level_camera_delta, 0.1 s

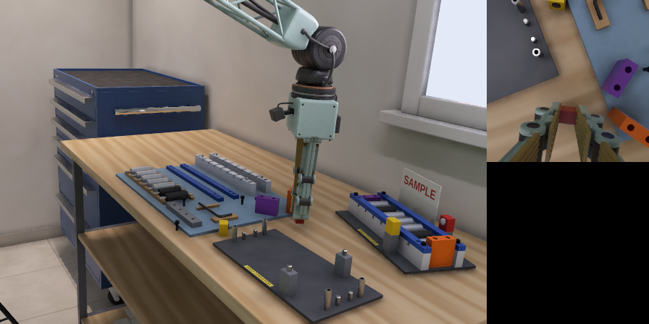R 147 375 990, -2 100 0, -7 0 100, 23. Base. Camera 429, 2 27 96, 100 -6 0

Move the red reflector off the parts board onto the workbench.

R501501500500500499489 B500500500
